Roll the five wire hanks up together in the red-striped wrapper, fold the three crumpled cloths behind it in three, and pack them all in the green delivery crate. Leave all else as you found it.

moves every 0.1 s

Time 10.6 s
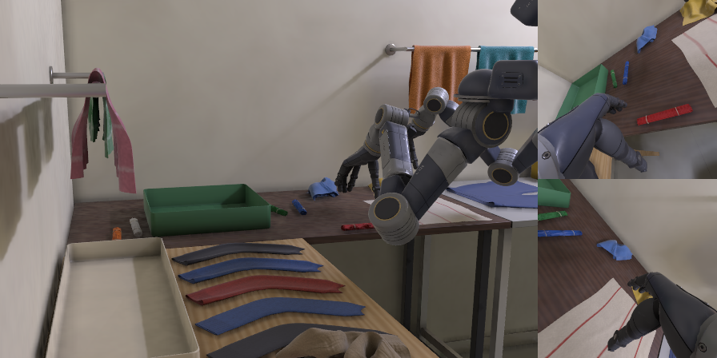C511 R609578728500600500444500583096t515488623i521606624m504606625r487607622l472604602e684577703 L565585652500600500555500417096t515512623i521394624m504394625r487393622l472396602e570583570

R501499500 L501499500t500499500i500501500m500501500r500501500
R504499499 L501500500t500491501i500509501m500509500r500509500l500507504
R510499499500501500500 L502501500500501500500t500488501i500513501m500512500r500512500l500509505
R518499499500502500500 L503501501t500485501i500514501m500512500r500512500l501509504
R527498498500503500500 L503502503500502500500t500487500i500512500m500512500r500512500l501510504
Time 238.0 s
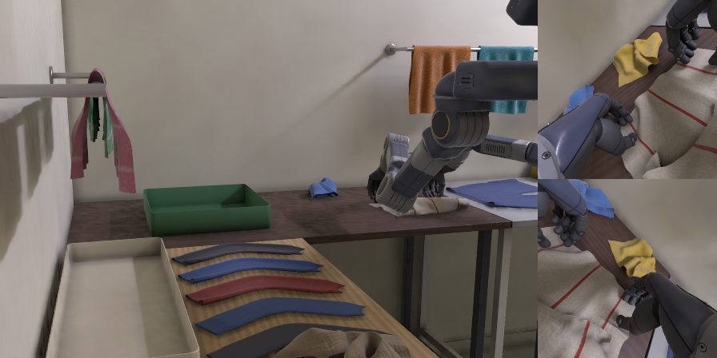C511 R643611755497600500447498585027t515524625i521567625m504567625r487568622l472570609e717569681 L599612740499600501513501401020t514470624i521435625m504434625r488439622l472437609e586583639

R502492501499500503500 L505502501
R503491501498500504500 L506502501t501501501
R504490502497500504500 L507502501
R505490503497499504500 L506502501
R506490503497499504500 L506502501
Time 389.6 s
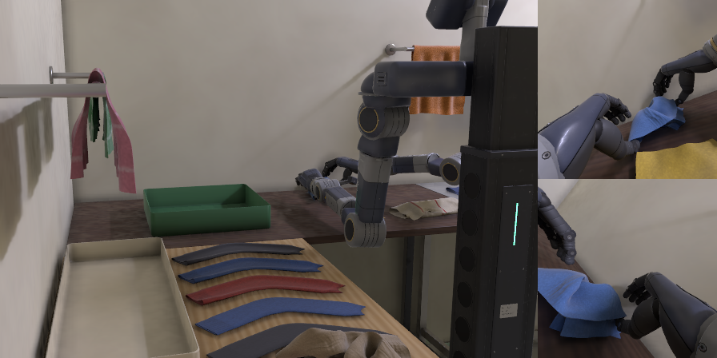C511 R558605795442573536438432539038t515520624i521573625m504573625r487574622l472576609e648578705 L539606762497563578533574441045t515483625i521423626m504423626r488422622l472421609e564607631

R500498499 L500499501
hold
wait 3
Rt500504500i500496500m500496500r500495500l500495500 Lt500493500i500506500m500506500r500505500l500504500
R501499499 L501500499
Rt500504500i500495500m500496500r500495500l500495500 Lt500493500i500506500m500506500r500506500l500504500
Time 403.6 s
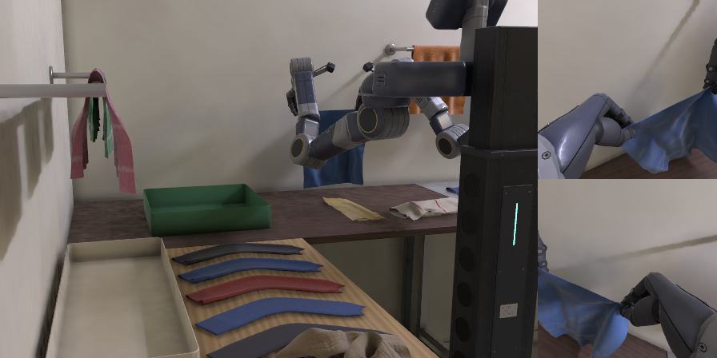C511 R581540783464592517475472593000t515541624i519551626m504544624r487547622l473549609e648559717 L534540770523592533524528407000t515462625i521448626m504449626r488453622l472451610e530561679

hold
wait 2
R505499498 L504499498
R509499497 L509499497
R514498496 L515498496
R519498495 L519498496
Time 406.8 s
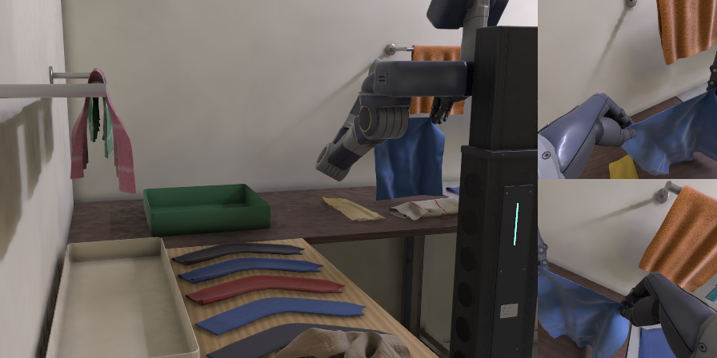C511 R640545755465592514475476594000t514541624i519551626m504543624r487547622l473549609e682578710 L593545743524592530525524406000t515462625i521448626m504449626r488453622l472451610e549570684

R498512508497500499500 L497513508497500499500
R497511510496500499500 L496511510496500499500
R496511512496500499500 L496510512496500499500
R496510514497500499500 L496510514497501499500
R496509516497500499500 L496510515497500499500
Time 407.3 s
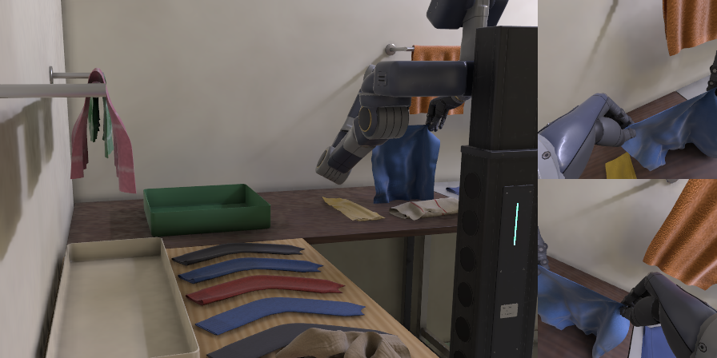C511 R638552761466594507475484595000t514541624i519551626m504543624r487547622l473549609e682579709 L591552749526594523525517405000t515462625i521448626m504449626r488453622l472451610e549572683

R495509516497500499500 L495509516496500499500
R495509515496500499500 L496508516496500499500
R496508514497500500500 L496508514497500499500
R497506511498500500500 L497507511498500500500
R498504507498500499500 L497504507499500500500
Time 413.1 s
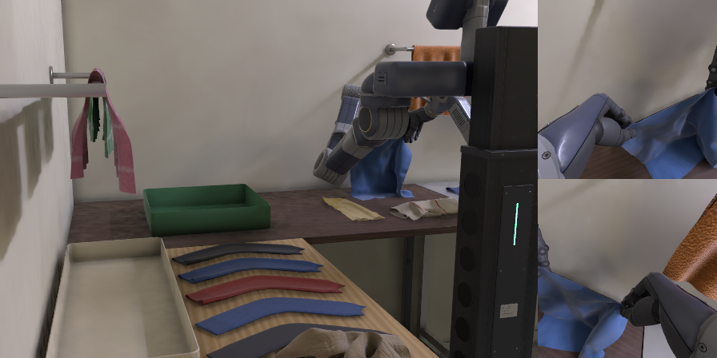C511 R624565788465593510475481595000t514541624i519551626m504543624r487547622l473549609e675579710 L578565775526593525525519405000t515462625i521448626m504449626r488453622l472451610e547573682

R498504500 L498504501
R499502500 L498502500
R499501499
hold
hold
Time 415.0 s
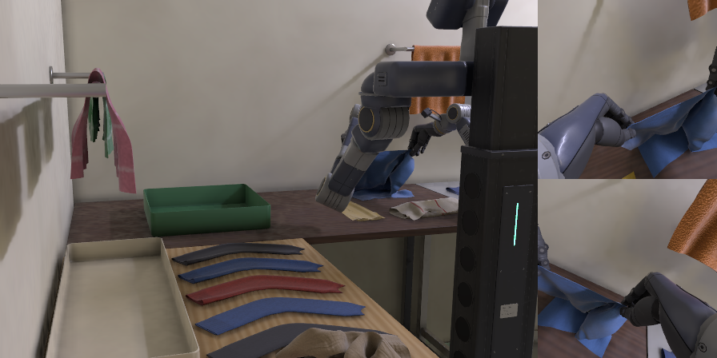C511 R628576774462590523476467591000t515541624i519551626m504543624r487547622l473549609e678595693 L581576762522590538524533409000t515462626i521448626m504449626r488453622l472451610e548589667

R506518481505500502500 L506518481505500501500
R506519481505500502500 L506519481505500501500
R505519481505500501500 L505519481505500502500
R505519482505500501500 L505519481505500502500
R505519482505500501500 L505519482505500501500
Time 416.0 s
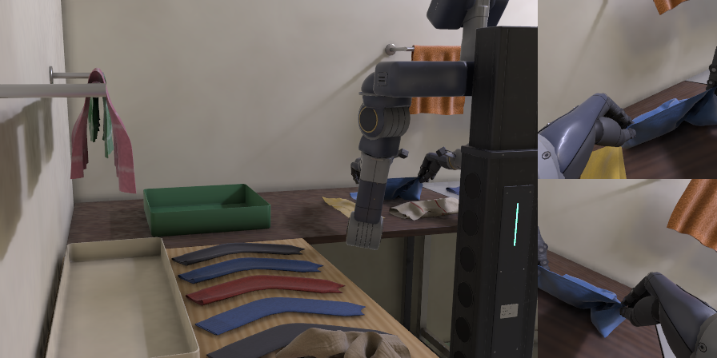C511 R633596758458582539478449583000t515541624i519551626m504543624r487547622l473549609e676608652 L586596746517582555522551417000t515462626i521448626m504450626r488453622l472451610e564607630

R503519489505500502500 L503520489505500501500
R502520489505500502500 L503519489505500502500
R502519489505500501500 L503519488505500502500
R503517490505500501500 L502517490505500501500
R503514492504500501500 L502514492504500501500
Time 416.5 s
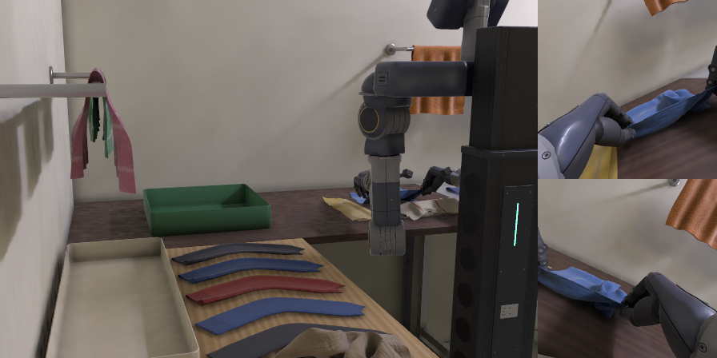C511 R635607752456576547480440578000t515541624i519551626m504543624r487547622l473549609e672606636 L588607740515576563521560423000t515462626i521448626m504450626r488453622l472451610e575607614

R501510494 L501510494
R500506496502500500500 L501506496502500500500
L501503498
hold
R500500499
hold
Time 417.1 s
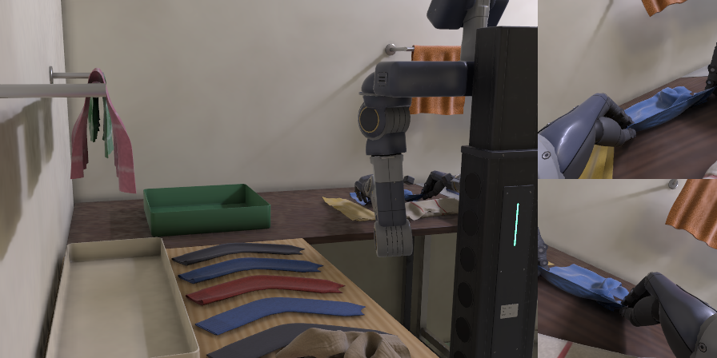C511 R635609751456575549480438576000t515541624i519551626m504543624r487547622l473549609e672605633 L588609739515575565520562424000t515462626i521448626m504450626r488453622l472451610e578606610

R500499499
R500497499500498499500 L499498499
R499495500501497498500 L499497500499500500500
R499493501502495496500 L500496501
R498490502502493494500 L500494501499500500500
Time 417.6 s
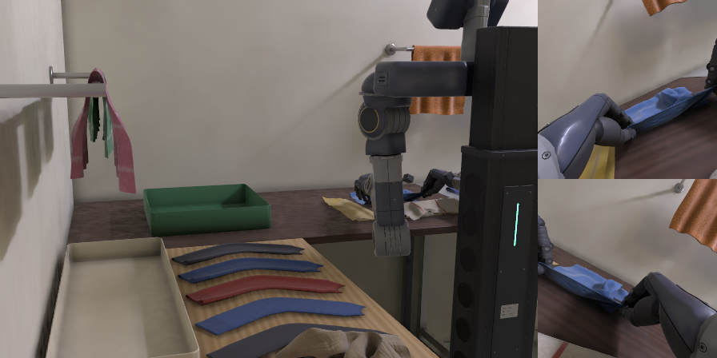C511 R634607752456576548473438574000t515541624i519551626m504543624r487547622l473549609e672606635 L588608740515576564520561423000t515462626i521448626m504450626r488453622l472451610e577606611

R498486503502491493500 L499492501498500499500
R498484503502490492500 L499491502497500499500
R498485503503489491500 L499490503497500499500
R498486503503489491500 L499489503497500499500
R498487503503489491500 L499488503497500499500
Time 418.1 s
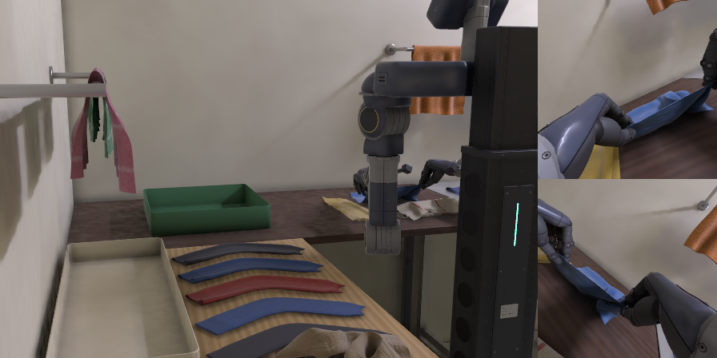C511 R633600754460581543450441563000t514541624i519551626m504543624r487547622l473549609e674607646 L588603741516579560521556420000t515462626i521448626m504450626r488453622l472451610e573607617

R498488502503488491500 L499488503497500499500
R498490502503488492500 L499488503497500499500
R498490502503488492500 L499488504497500499500
R498490502503488492500 L499488504497500499500
R499490502503488492500 L499488503497500500500
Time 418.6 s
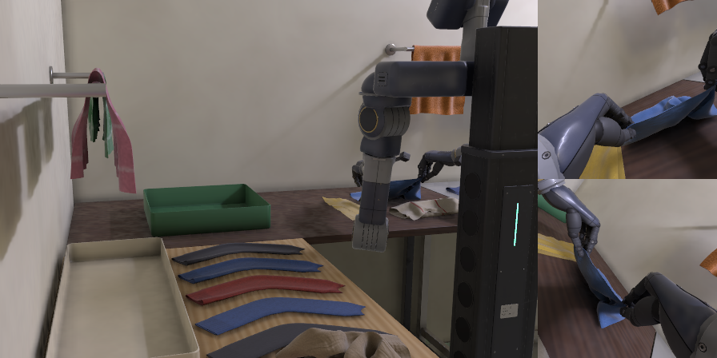C511 R632595755464585539428448546000t514541624i519551626m504544624r487547622l473549609e677607660 L587597743517582555522551417000t515462626i521448626m504450626r488453622l472451610e567607626

R499490502502488492500e511495527 L499489502498500500500
R498491502502488492500 L500490502498500499500e487497514
R499492502502490493500 L500492502498500499500
R498493501502492494500 L498494501498500499500
R499494500502494496500 L499496500
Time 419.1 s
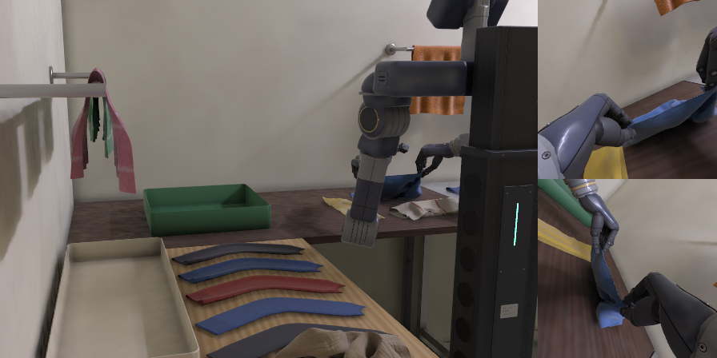C511 R632591756468588536415457529000t514541624i519551626m504544624r487547622l473549609e681604673 L587593745519584551523547415000t515462626i521448626m504450626r488453622l472451610e561606633

R499495500502496497500 L500497500
L500498500
hold
hold
hold
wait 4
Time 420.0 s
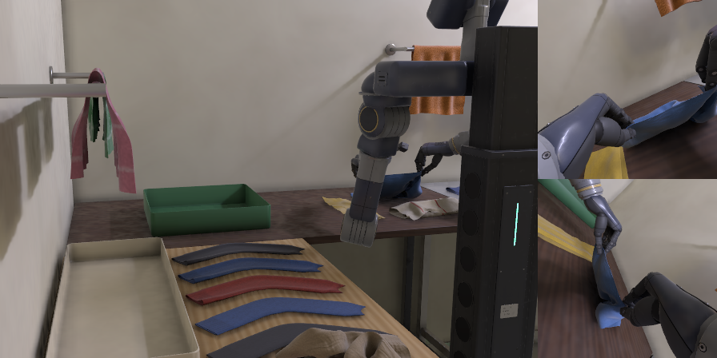C511 R632590757469588536413458527000t514541624i519551626m504544624r487547622l473549609e681603675 L587593745519584551523547415000t515462626i521448626m504450626r488453622l472451610e561606634

R500497500499500500500 L500496500499500500500
R499493502 L499493502
R499489505498501499500 L498488504498500500500
R499485507497501499500 L498483506497500499500
R498480508497501499500 L498478509497500499500
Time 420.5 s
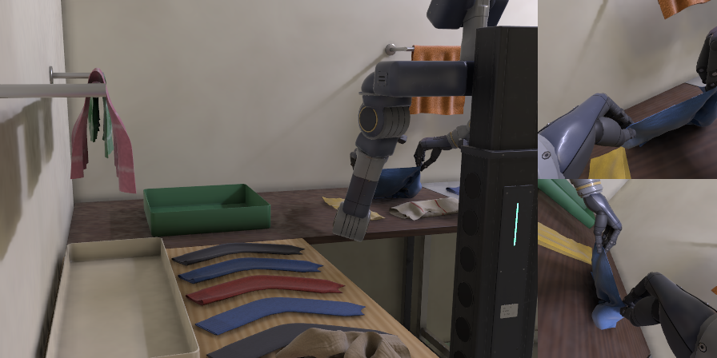C511 R631585759470589533413460530000t514541624i519551626m504544624r487547622l473549609e682601681 L586587747519585548523544413000t515462626i521448626m504450626r488453622l472451610e557604641

R497477510497502499500 L497476510497500499500
R497476510496503499500 L497475510496500499500
R498475510496503499500 L497474510496500499500
R498475510496502498500 L497474510496500499500
R498475510496502498500 L497474510497500499500
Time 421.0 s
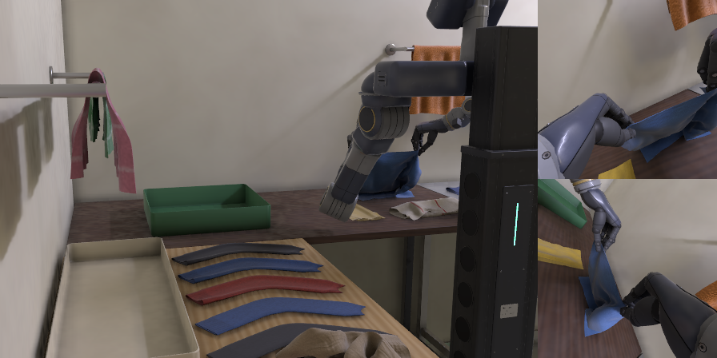C511 R630572765474593528414465536000t514541624i519551626m504544624r487547622l473549609e683592696 L584574753521588542524537410000t515462626i521448626m504450626r488453622l472451610e550595659

R498475510496502499500 L497474510497500499500
R498475509496503499500 L498474508497500499500
R498475507497503499500 L498474507497500499500
R498475506497503499500 L498473507497500499500
R498474506497503499500 L498473506497500499500e494475523
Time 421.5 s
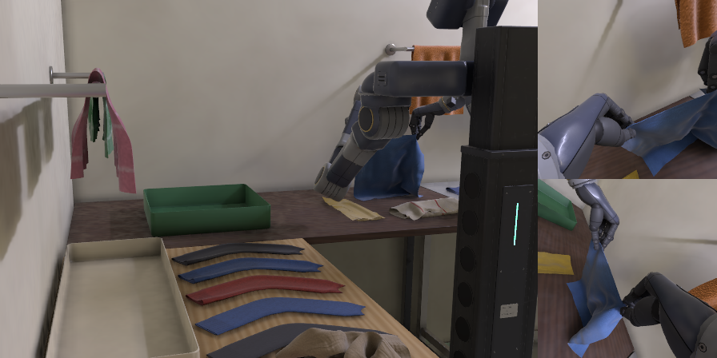C511 R629559770477595522415470543000t514541624i519551626m504544624r487547622l473549609e683581708 L583559758523590536524531408000t515462626i521448626m504449626r488453622l472451610e547583673

R498474506497503499500 L498473506497500499500
R498474505497503499500 L497473506497500499500
R498475505497503499500 L498473505497500500500
R499478505497503499500 L499476504498500500500
R499481504498503499500 L499480504498500499500
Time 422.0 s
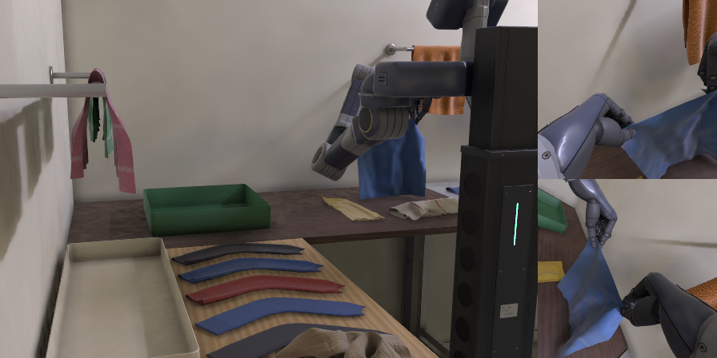C511 R628546773480597517417474550000t515541624i519551626m504544624r487547622l473549609e681569717 L583546761524592531524526406000t515462626i521448626m504449626r488453622l472451610e546569684

R499486502499502499500 L499486503
R499491501499501500500 L499490501499500500500
hold
R500498499
hold
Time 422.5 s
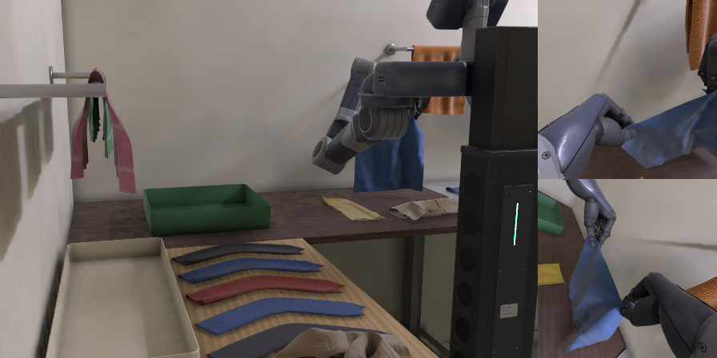C511 R628543774481597516418475551000t515541624i519551626m504544624r487547622l473549609e680564719 L582543762524592530525524406000t515462626i521448626m504449626r488453622l472451610e546565686

hold
hold
hold
hold
hold
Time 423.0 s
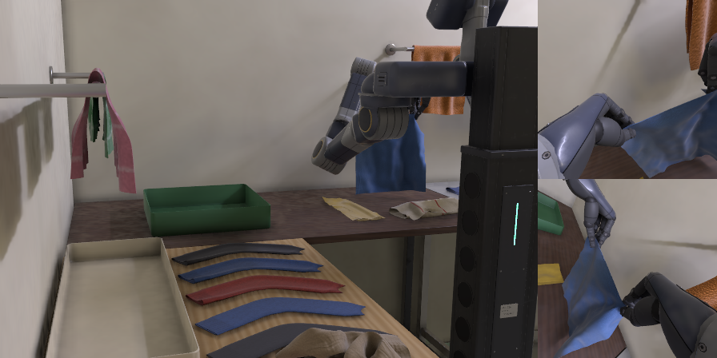C511 R628543774481597516418475551000t515541624i519551626m504544624r487547622l473549609e680564719 L582543762524592530525524406000t515462626i521448626m504449626r488453622l472451610e546565686

hold
hold
hold
hold
hold
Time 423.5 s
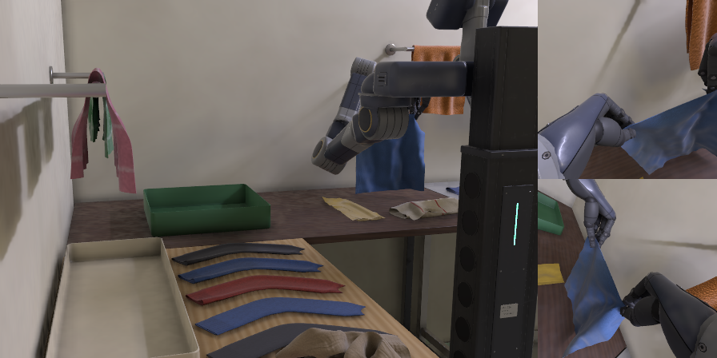C511 R628543774481597516418475551000t515541624i519551626m504544624r487547622l473549609e680565719 L582543762524592530525524406000t515462626i521448626m504449626r488453622l472451610e546565686

hold
hold
hold
hold
hold
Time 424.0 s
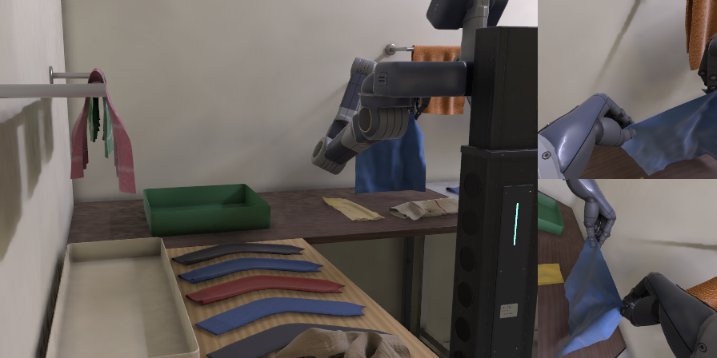C511 R628543774481597516418475551000t515541624i519551626m504544624r487547622l473549609e680565719 L582543762524592530525524406000t515462626i521448626m504449626r488453622l472451610e546565686

hold
hold
hold
hold
hold
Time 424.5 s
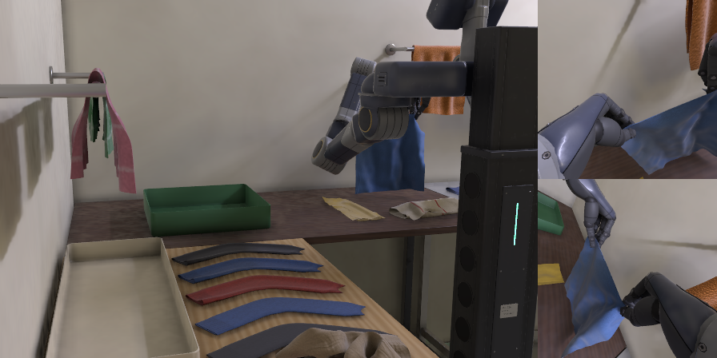C511 R628543774481597516418475551000t515541624i519551626m504544624r487547622l473549609e680565719 L582543762524592530525524406000t515462626i521448626m504449626r488453622l472451610e546565686

hold
hold
hold
hold
hold
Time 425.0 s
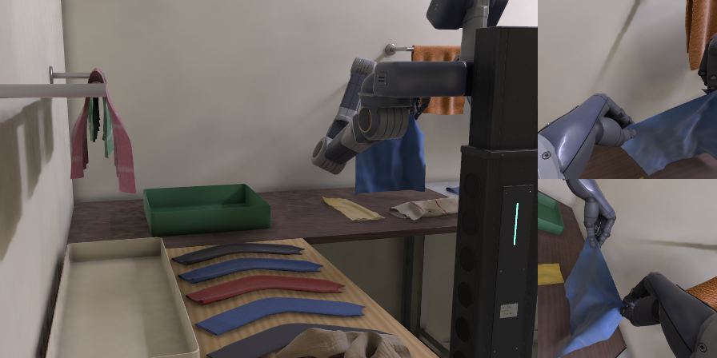C511 R628543774481597516418475551000t515541624i519551626m504544624r487547622l473549609e680565719 L582543762524592530525524406000t515462626i521448626m504449626r488453622l472451610e546565686

hold
hold
hold
hold
hold
hold
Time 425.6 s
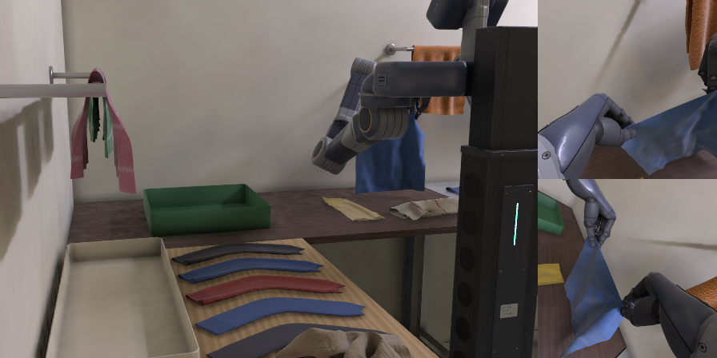C511 R628543774481597516418475551000t515541624i519551626m504544624r487547622l473549609e680565719 L582543762524592530525524406000t515462626i521448626m504449626r488453622l472451610e546565686

R500499498500502500500
R500499498499503500500
R500500499499505501500
R500500499499508501500
R500500499498511502500
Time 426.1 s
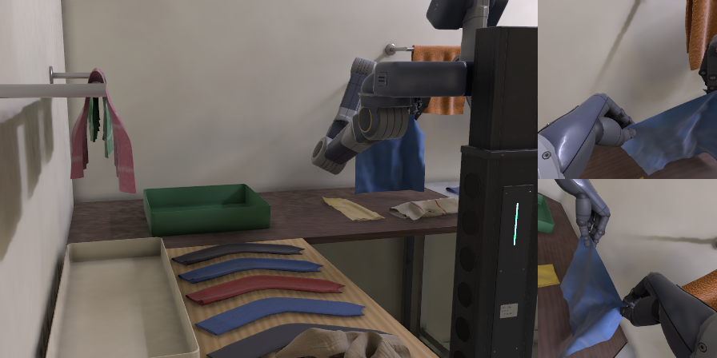C511 R628543774481597517424475560000t515541624i519551626m504544624r487547622l473549609e680565718 L582543762524592530525524406000t515462626i521448626m504449626r488453622l472451610e546565686

R500499499498512502500
R500500499498512502500
R500500498498512502500
R500500498498513502500
R500500499498513502500
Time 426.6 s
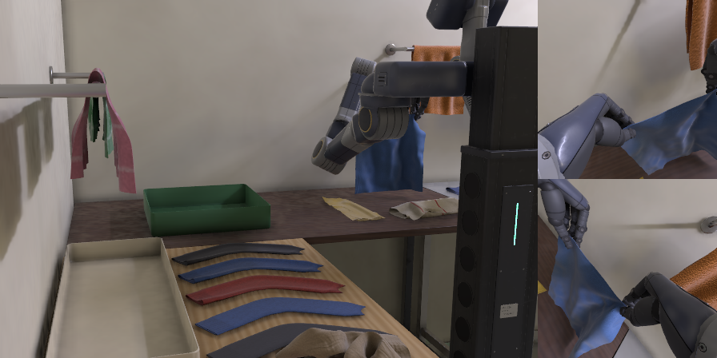C511 R628544774481597517441475577000t515541624i519551626m504544624r487547622l473549609e679567718 L582543762524592530525524406000t515462626i521448626m504449626r488453622l472451610e546565686

R499499499498512502500
R500499499498512502500
R500500498498513503500
R500500498498513503500
R500500499498512502500
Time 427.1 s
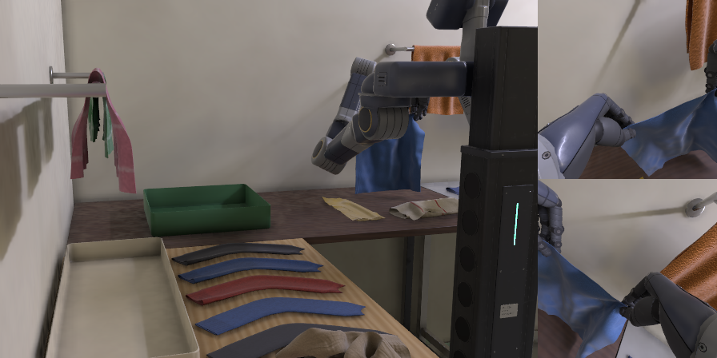C511 R628544774480596518463476590000t515541624i519551626m504544624r487547622l473549609e677569717 L582543762524592530525524406000t515462626i521448626m504449626r488453622l472451610e546565686

R500500499498512502500
R500500499498513502500
R500500499498513502500e498497501
R500499499498512502500
R501499499498512502500
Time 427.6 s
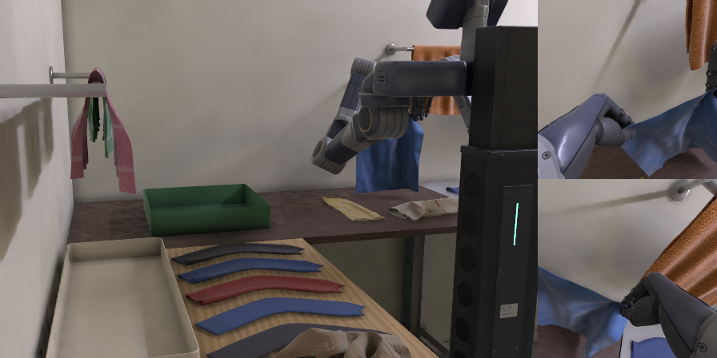C511 R628544774481596518486479597000t515541624i519552626m505543623r487547622l473549609e675568717 L582543762524592530525524406000t515462626i521448626m504449626r488453622l472451610e546565686

R500500498498513502500
R500500498498513502500
R500499499498511502500
R500499499498509502500
R500500499499506501500
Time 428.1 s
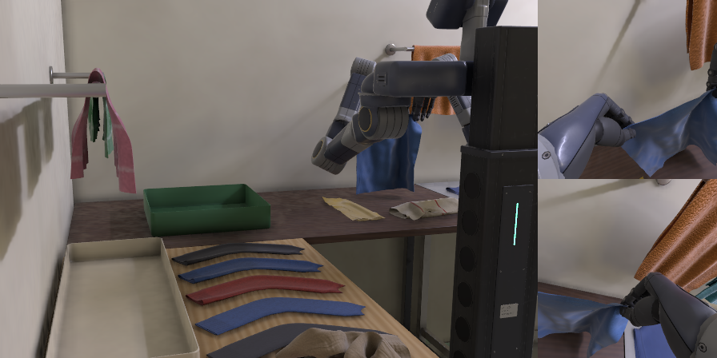C511 R628544774481596519507482598000t515541624i519552626m505543623r487547622l473549609e671566718 L582543762524592530525524406000t515462626i521448626m504449626r488453622l472451610e546565686

R500500499500504500500
R500500499500502500500
hold
hold
hold
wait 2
